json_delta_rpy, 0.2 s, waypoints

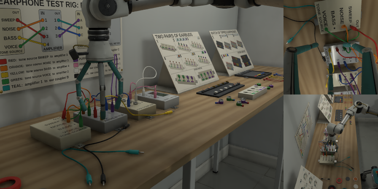R 679 -33 67, 0 0 -100, 78 -62 0, 99, tips 0 -56 199, 48 28 200, -48 28 199. Base. Camera 66 516 318, 62 -75 -25, -77 -64 0

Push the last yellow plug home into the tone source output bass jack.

{"arm": {"position": {"x": 0.5, "y": -0.1, "z": 3.7}, "thumb": {"thumb_x": 0.0, "thumb_y": -0.3, "thumb_z": 0.0}, "index": {"index_x": 0.4, "index_y": 0.3, "index_z": -0.3}, "middle": {"middle_x": 0.3, "middle_y": -0.1, "middle_z": -0.2}}, "base": {"forward": -0.1, "left": 0.2, "turn_left": 0.0}}
